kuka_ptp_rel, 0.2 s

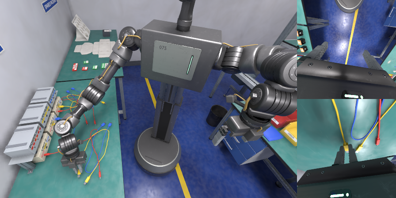R joints 36 23 -15 49 -58 -46 27, 627 -341 41, 28 17 -95, -52 85 0, 14. L joints 133 44 -118 133 -73 24 -157, 402 293 452, 0 0 -100, -48 88 0, 110. Torso joints 928. Camera 735 75 883, -67 -21 -71, -35 93 5

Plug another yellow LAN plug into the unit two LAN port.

R: PTP_REL {A1 -1.12, A2 0.86, A3 2.39, A4 3.73, A5 -2.31, A6 -2.51, A7 5.33}
R: GRIP(0.0)
L: PTP_REL {A1 0.02, A2 -0.04, A3 0.03, A4 0.03, A5 0.01, A6 0.02, A7 0.07}
